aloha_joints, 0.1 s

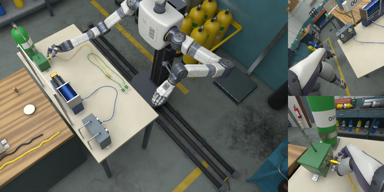R joints 38 25 -16 62 -14 -65 114, 733 -468 55, 64 0 -76, -1 -100 -1, 9, tips 14 32 124, 15 66 125, 7 45 63, -10 43 56, -22 42 51. L joints 82 103 -61 128 87 -72 28, 400 419 318, 0 0 -100, -100 0 0, 96, tips 15 12 123, 21 -106 124, 4 -106 125, -13 -107 122, -28 -104 102. Torso joints 759. Base. Camera 970 803 1567, -35 -32 -88, -75 65 6
[1.423, 1.794, -1.072, 2.236, 1.523, -1.252, 0.494, 1.00, 0.015, 0.012, 0.123, 0.021, -0.106, 0.124, 0.004, -0.106, 0.125, -0.013, -0.107, 0.122, -0.028, -0.104, 0.102, 0.663, 0.432, -0.277, 1.089, -0.236, -1.136, 1.981, 0.09, 0.014, 0.032, 0.124, 0.015, 0.066, 0.125, 0.007, 0.045, 0.063, -0.010, 0.043, 0.056, -0.022, 0.042, 0.051, 0.759, 0.000, 0.000, 0.000]

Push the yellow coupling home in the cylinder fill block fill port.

[1.423, 1.795, -1.072, 2.238, 1.523, -1.252, 0.495, 1.00, 0.015, 0.012, 0.123, 0.021, -0.106, 0.124, 0.004, -0.106, 0.125, -0.013, -0.107, 0.122, -0.028, -0.104, 0.102, 0.640, 0.454, -0.290, 1.130, -0.217, -1.153, 1.992, 0.11, 0.014, 0.029, 0.124, 0.015, 0.065, 0.125, 0.007, 0.044, 0.069, -0.010, 0.041, 0.060, -0.021, 0.039, 0.054, 0.759, 0.000, 0.000, 0.000]
